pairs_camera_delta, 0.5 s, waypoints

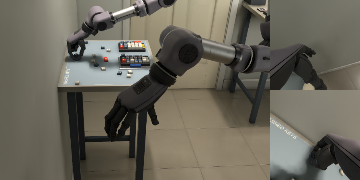R -279 -158 1582, -4 86 51, -100 1 -9, 3, tips 14 32 124, 21 56 125, 5 43 70, -11 40 61, -27 37 55. L -5 86 807, -4 86 51, 94 -15 32, 96, tips 15 12 123, 26 -105 124, 5 -106 125, -16 -106 122, -40 -102 103. Base. Camera 700, 4 -86 -51

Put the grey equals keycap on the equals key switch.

R: position x=+69 y=-36 z=-24 rotation rx=-0.3 ry=+5.0 rz=+2.7 grip=-3 thumb thumb_x=+2 thumb_y=+11 thumb_z=-3 index index_x=-1 index_y=-10 index_z=-3 middle middle_x=+0 middle_y=+0 middle_z=-5 ring ring_x=+0 ring_y=+1 ring_z=-5 little little_x=+0 little_y=+1 little_z=-3 | L: position x=+0 y=+0 z=+0 | base forward=+0 left=+0 turn_left=+0.0
